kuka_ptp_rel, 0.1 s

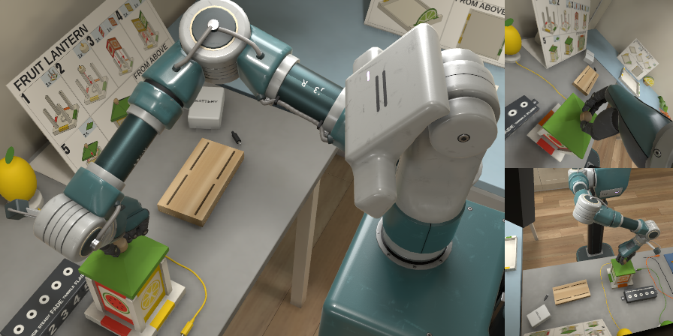R joints 105 8 -116 94 -87 102 -17, 497 -12 209, 1 -1 -100, 13 -99 1, 15, tips 15 32 124, 24 62 125, 6 62 125, -10 43 56, -22 41 51. Torso joints 748. Base. Camera 40 424 1092, 28 -58 -76, -90 -43 0

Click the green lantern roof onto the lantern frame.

PTP_REL {A1 -0.52, A2 -0.62, A3 -0.31, A4 -0.45, A5 -0.05, A6 0.08, A7 0.79}
GRIP(0.4)
